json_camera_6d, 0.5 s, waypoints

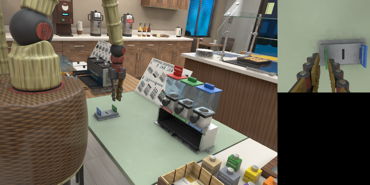R -133 29 1184, -7 93 35, -83 14 -54, 16. Base. Camera 1337, 8 -93 -36
{"arm": {"position": [-0.133, 0.029, 1.184], "rotation": [0.554, 0.333, -0.763, -0.829, 0.140, -0.541], "gripper": 0.016}, "base": [0.000, 0.000, 0.000]}

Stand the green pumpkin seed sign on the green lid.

{"arm": {"position": [-0.145, 0.084, 1.207], "rotation": [0.553, 0.339, -0.761, -0.830, 0.135, -0.542], "gripper": 0.016}, "base": [0.000, 0.000, 0.000]}
